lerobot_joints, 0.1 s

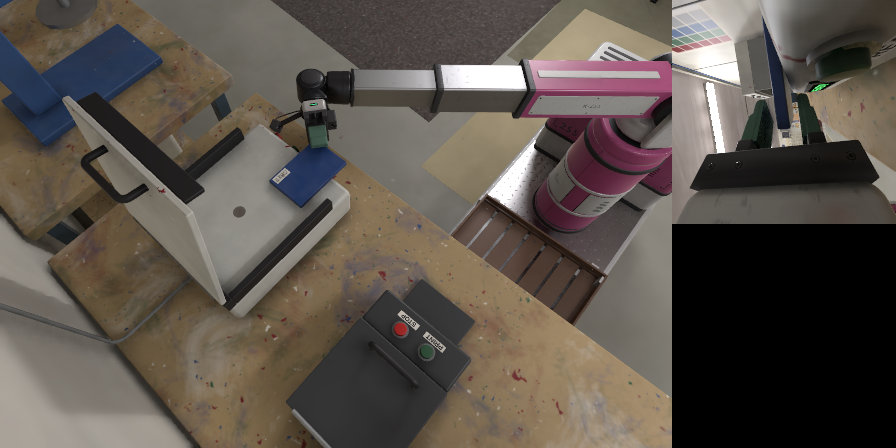R joints 47 94 195 182 91 -97 4, 681 -529 98, 64 77 0, 0 0 -100, 33. Camera 1055 -85 904, -29 -32 -90, -67 74 -5
{"j1.pos": 47.2, "j2.pos": 93.6, "j3.pos": 194.8, "j4.pos": 182.0, "j5.pos": 90.7, "j6.pos": -97.2, "j7.pos": 3.5, "grip.pos": 35}

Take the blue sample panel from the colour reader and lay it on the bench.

{"j1.pos": 47.2, "j2.pos": 93.5, "j3.pos": 195.0, "j4.pos": 182.3, "j5.pos": 90.7, "j6.pos": -97.2, "j7.pos": 3.5, "grip.pos": 0}
